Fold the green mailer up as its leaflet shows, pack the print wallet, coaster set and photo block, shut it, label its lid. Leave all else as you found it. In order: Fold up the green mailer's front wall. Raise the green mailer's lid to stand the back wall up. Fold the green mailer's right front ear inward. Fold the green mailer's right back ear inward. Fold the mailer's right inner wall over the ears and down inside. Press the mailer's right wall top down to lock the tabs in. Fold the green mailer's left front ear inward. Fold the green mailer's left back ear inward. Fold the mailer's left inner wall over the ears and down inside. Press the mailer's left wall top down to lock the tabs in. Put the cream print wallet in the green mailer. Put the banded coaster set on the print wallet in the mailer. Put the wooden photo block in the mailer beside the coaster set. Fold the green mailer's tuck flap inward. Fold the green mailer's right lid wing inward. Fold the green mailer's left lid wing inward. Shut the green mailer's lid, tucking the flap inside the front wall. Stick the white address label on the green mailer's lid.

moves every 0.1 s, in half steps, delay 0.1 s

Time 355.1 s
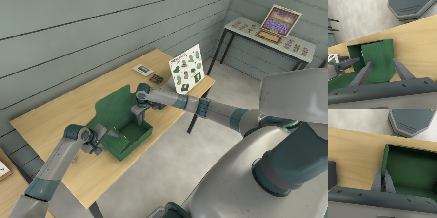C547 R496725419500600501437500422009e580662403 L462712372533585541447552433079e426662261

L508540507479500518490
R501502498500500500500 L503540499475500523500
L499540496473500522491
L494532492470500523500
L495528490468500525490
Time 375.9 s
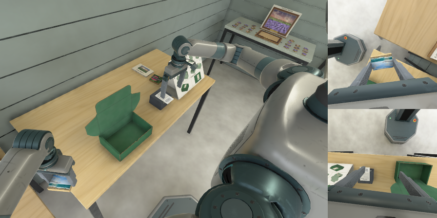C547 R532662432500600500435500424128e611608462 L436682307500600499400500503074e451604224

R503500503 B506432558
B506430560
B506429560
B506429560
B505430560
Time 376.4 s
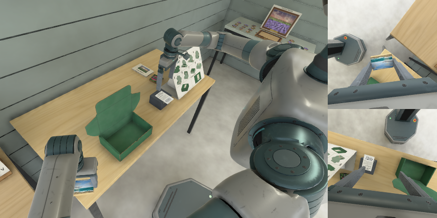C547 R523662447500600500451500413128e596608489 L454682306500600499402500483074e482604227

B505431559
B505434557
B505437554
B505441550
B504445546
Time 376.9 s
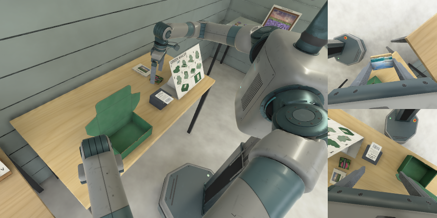C547 R511662460500600500472500404128e572608517 L474682307500600499408500462074e518604236

B503450542
B503456538
B502463532
B501469526
B501476520
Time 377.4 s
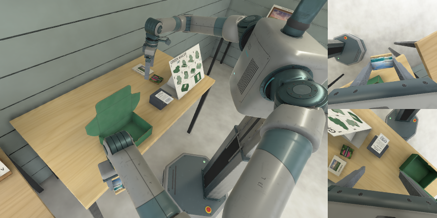C547 R500662468500600500487500401128e552608533 L487682312500600499415500448074e542604247

B501484514
B501492507
hold
hold
hold
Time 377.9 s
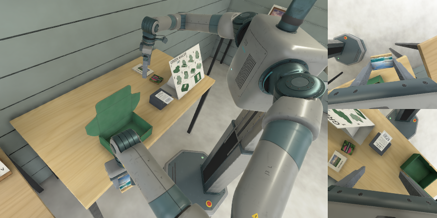C547 R496662470500600500491500400128e546608538 L490682313500600499417500444074e548604252

hold
hold
hold
L502498501
hold
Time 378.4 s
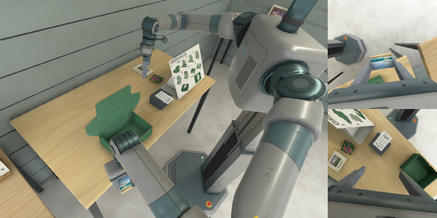C547 R497662470500600500491500400128e546608538 L490682313500600499417500444074e548604251

hold
R499516538500506500500
R495536579500512500500
R495552611500516500500
R494556619499516502500
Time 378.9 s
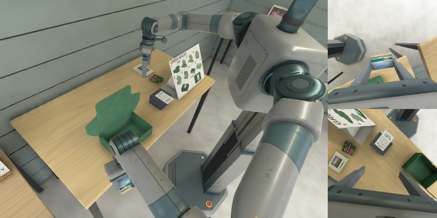C547 R496665475500600500488500401128e550607541 L490683312500600500417500444074e548604251

R493556621499518502500
R491556620500518500500
R490556617502518501500
R492556618502518501500
R492556618501518503500
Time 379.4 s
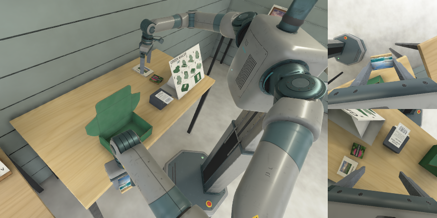C547 R493678502501600499475500403128e564606549 L490682313500600499417500444074e548604251

R492554618501518503500
R494554619502518501500e518498509
R492554618502516501500e511500504
R492556618502516501500
R492556618501518503500
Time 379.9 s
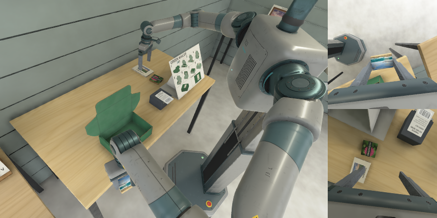C547 R491691529501600500461500408128e571606553 L490682313500600499417500444074e548604251

R493556616501518503500
R493554616502518501500
R491556614502518501500
R490558605502516501500
R493564578502514501500
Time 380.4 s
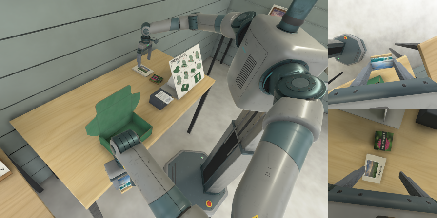C547 R488705556501600499449499414128e569610550 L490682313500600499417500444074e548604251

R496564547504512501500
R499544521504508501500
R500520506
R503502499
hold
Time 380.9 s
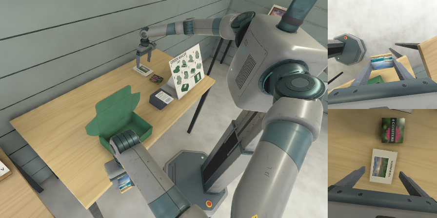C547 R487716568500600500442500418128e563617545 L490682313500600499417500444074e548604251

hold
hold
R501498498
R501518498
R501552498
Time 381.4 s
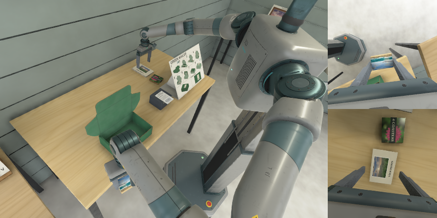C547 R487717568500600500442500418128e563617545 L490682313500600499417500444074e548604251

R501576496
R501576496
R501554498
R503526499
hold
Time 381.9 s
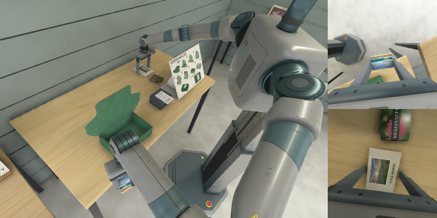C547 R487731567500600500442500418128e557625537 L490682313500600499417500444074e548604251

hold
hold
hold
R501498498500500500470
hold
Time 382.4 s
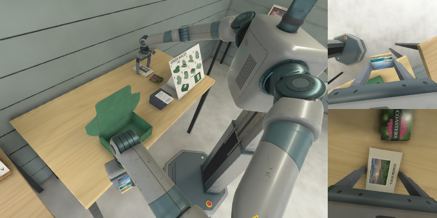C547 R487732568500600500442500418128e557625536 L490682313500600499417500444074e548604251

hold
hold
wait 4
R503496497
hold
hold
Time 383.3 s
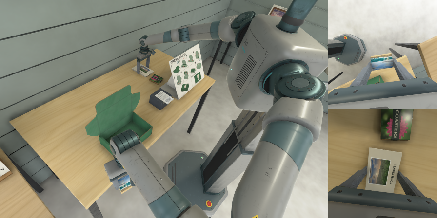C547 R487732567500600500442500418109e557625536 L490682313500600499417500444074e548604251

hold
R502462494e512476521
R503428486e531456543
R510402461e551442560
R517402429
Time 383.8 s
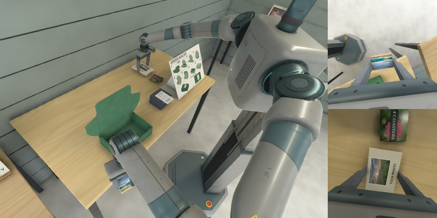C547 R487725566500600501442501418109e560622540 L490682313500600499417500444074e548604251

R523410404
R524422392498496499500
R524436390498482499500
R526446390498468499500
R529456394498458499500
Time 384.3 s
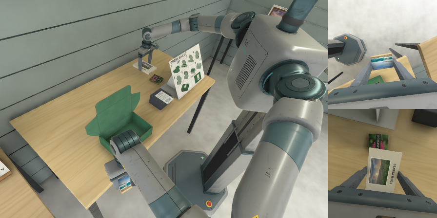C547 R492707545500600501447501415109e571611551 L490682313500600499417500444074e548604251

R530462392498454499500
R532468392498452499500
R533472391498454499500e494498498
R534476391498454499500e489498496
R534476391498454499500
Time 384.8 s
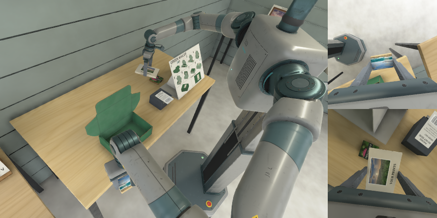C547 R498700521499600501480501402109e574609553 L490682313500600499417500444074e548604251

R534478391498454499500
R534478391498454499500
R534478393498454499500
R534478393500454500500
R534480391501454498500
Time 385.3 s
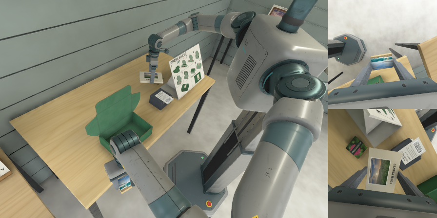C547 R506696497499600500517500401109e571610551 L490682313500600499417500444074e548604251

R536480392501454498500
R534482391498456499500
R536484394498456499500
R536488392498454499500e444528455
R536490392500454500500
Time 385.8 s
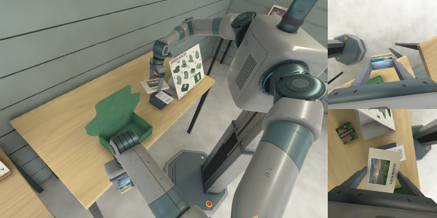C547 R513692472500600500550500414109e562617544 L490682312500600499417500444074e548604251

R536492392500454500500
R536494392500456500500
R527498389498464499500
R512502381498476499500
R490508378498488499500
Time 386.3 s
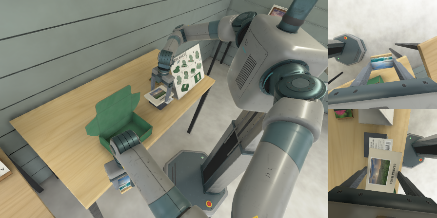C547 R521691447500600500576500435109e548625530 L490682312500600499417500444074e548604251

R469512379
R445514385500498500500
R429516394
R418518401
R415520404e445502398
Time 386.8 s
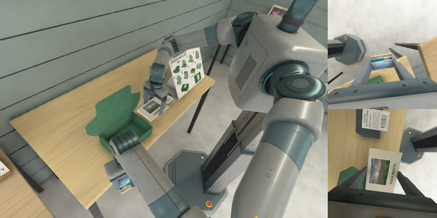C547 R508695419501600500578499438109e530634500 L490682312500600499417500444074e548604251

R414520408e450496397
R411520409
R411520411
R414524414
R426530433
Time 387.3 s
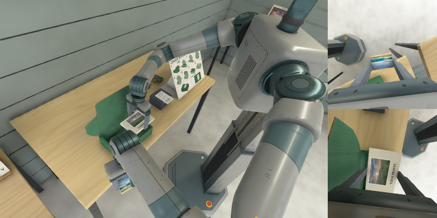C547 R490700399501600500578499438109e522633481 L490682312500600499417500444074e548604251

R443536456
R466526482
hold
hold
hold
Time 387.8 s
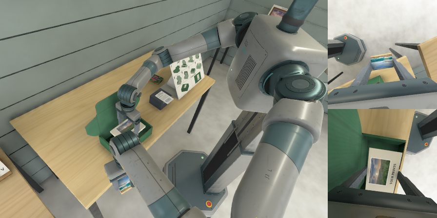C547 R480706391500600500578500438109e519633467 L490682312500600499417500444074e548604251

hold
hold
hold
R503498503
R502498505
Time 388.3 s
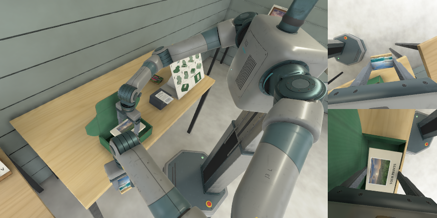C547 R480706391500600500578500438109e519633467 L490683312500600500417500444074e548604251

hold
hold
hold
R496538505
R492578510500502500500
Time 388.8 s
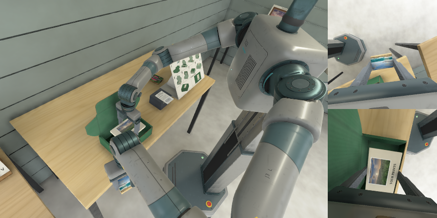C547 R480707391500600500578500438109e519633468 L490682312500600499417500444074e548604251

R495604509
R496600505
R501582504
R501560503
R501534503
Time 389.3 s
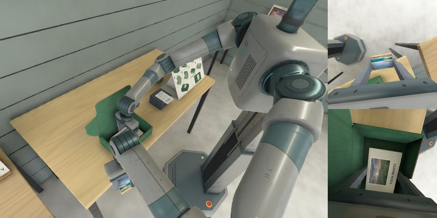C547 R479728392501600500578499437109e524640463 L490682312500600499417500444074e548604251

R501514503499500502510
R504502501499500502508
hold
hold
R501498503
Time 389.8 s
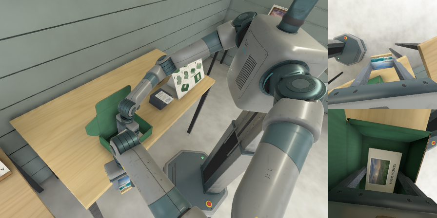C547 R479731392500600500578500437117e525642462 L490682312500600499417500444074e548604251

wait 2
R502454501e482478509
R503408503
R508374507
R520370516
R543384534
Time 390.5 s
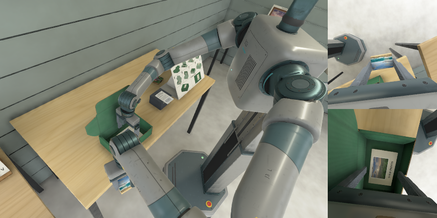C547 R480716393499600500578500437117e522637466 L490683312500600500417500444074e548604251

R566404553
R587430571
R596448583e525492598
R601464591
R601472593
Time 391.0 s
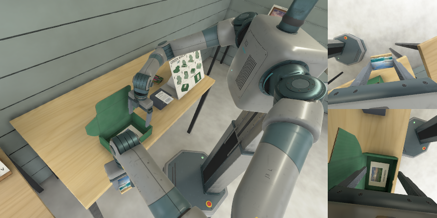C547 R495698406499600499578501437117e523633485 L490682312500600500417500444074e548604251

R602478596
R599480599
R590482606
R578484615501498496500
R558486624501496496500
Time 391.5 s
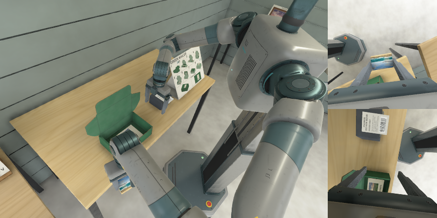C547 R516693428499600499578501437117e535632509 L490682312500600500417500444074e548604251

R534488631501494498497
R507492634501494498500
R485496633500494500500
R470502632500494500500
R465506630500494500500
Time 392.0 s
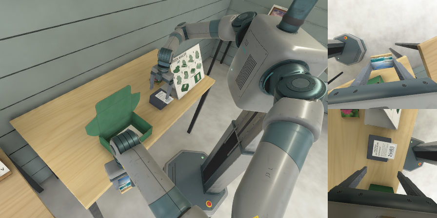C547 R519691458500600499580500441114e551622534 L490682312500600499417500444074e548604251

R462512631
R463516629502494501500e552450550
R465520630502494501500
R465522628502494501500
R467526628500494500500
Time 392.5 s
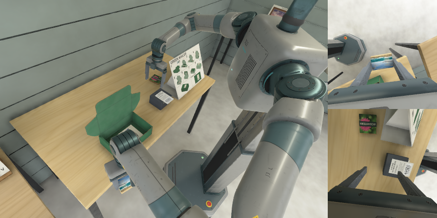C547 R510695487501600500583499445114e565610548 L490682312500600499417500444074e548604251

R470528627499494502497
R479528631501494503500
R492530631501496503500
R512532627501496503500
R533534622501494503500
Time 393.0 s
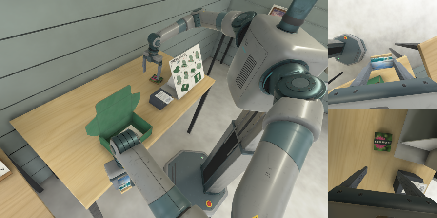C547 R505702516501600499586499448111e574605554 L490682313500600499417500444074e548604251

R553534612502494501500
R566538600502494501500
R559548574
R543554547500496500500
R522542523
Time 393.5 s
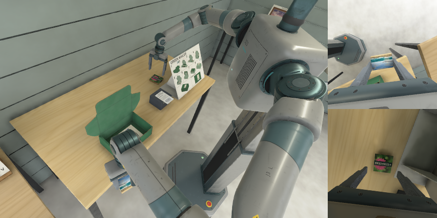C547 R516712539500600500588500452111e586600559 L490682313500600499417500444074e548604251

hold
hold
L503498499
hold
hold
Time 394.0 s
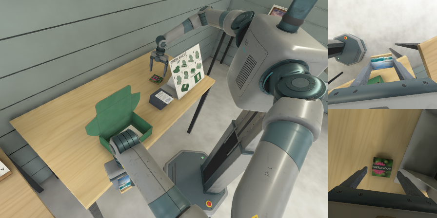C547 R518716541501600500588499453111e586601558 L490682313500600499417500444074e548604252

hold
R501498496
hold
hold
hold
R501536498e482518491
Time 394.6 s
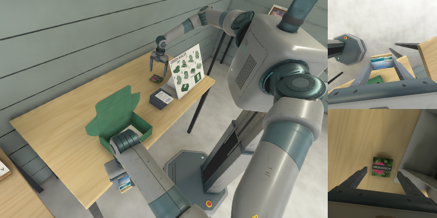C547 R518716541501600500588499453111e586601558 L490682313500600499417500444074e548604252

R500572500501498503500
R500586500
R500570500
R501542498500500500500
hold
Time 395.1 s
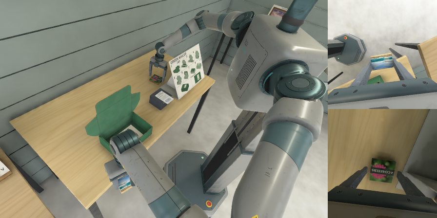C547 R517729541500600500588500453111e582608556 L490682313500600499417500444074e548604251

hold
hold
R502498501500500500467
R502498501
hold
